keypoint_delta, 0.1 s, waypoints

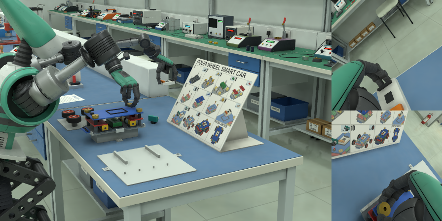R -147 471 1801, 0 100 1, 80 0 -60, 16, tips 14 31 124, 24 61 125, 6 63 125, -10 42 56, -22 41 51. L -1 460 2172, 0 100 1, -89 0 -46, 59, tips 15 -10 125, 24 -84 125, 6 -84 125, -10 -43 56, -22 -42 51. Base. Camera 583, 0 27 96, 100 1 0

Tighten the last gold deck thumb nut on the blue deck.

R500498501514500493484500503t503514496i499494497m499493497r500500500l501500501 L500499500511500507486501493t500482498i499507500m500509498r500501500l501501500 B500500500
